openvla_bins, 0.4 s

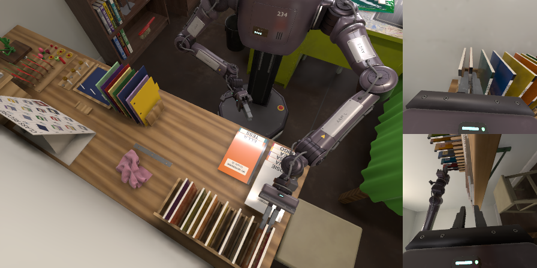R 228 -79 1059, 26 86 -44, 8 43 90, 20. L 197 288 691, -47 87 -16, -86 -42 27, 6. Base. Camera 950, -8 -43 -90

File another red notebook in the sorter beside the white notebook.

128 128 128 128 128 128 45 128 131 133 128 128 128 49 128 128 128
